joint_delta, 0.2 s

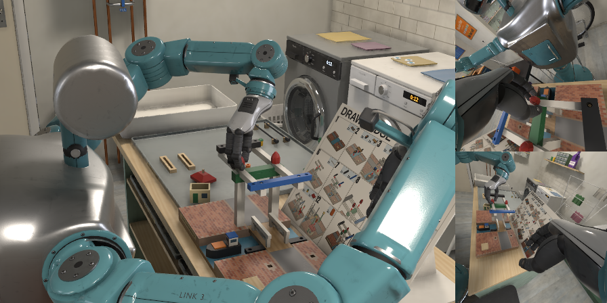R joints 124 56 -69 77 123 -96 -1, 508 -275 292, -27 27 -93, 71 71 0, 32, tips 15 23 124, 21 70 125, 4 70 125. L joints 137 31 -110 79 153 -95 -91, 474 143 188, 1 1 -100, 74 67 1, 23, tips 15 -27 124, 21 -65 125, 4 -65 125. Torso joints 181. Base. Camera 45 -857 673, 34 85 -39, 93 -37 1

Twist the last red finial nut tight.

R502500500499500498501499t500500500i500499500m500500500 L503600544614437650760499t500500500i500500500m500500500 T499
